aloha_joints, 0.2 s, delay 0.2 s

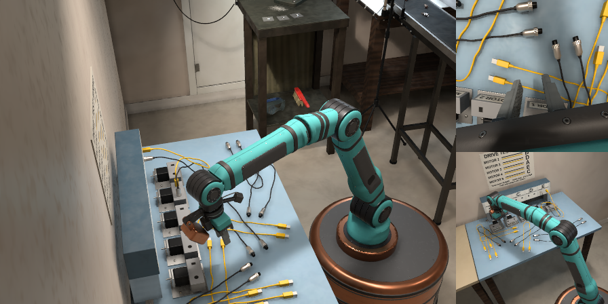R joints -20 21 73 2 98 4, 778 266 114, -20 -3 -98, -27 96 2, 31. Base. Camera 1071 1380 1283, -22 -77 -59, -95 31 -4
[-0.345, 0.368, 1.267, 0.036, 1.707, 0.075, 0.29, 0.000, 0.000, 0.000]

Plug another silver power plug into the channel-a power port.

[-0.435, 0.441, 1.266, 0.036, 1.812, 0.105, 0.29, 0.000, 0.000, 0.000]
